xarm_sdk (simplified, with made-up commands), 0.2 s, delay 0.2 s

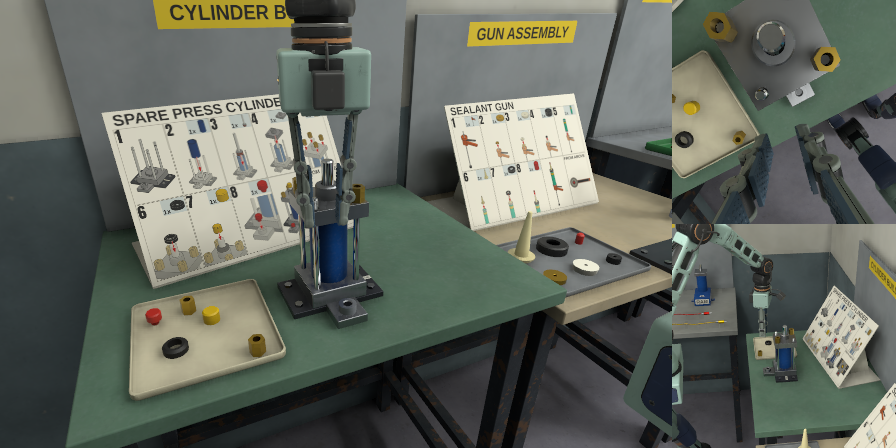R 427 254 191, 0 0 -100, -31 -95 0, 28. Base. Camera -9 458 400, 80 -40 -44, -45 -89 -1
arm.set_servo_cartesian([427.3, 254.3, 190.7, -179.9, 0.1, -17.8])
arm.set_gripper_position(173)
base.move(0.0, 0.0, 0.0)

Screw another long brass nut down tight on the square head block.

arm.set_servo_cartesian([421.2, 324.4, 129.7, -179.8, 0.4, -2.6])
arm.set_gripper_position(192)
base.move(-0.1, 0.0, 0.0)
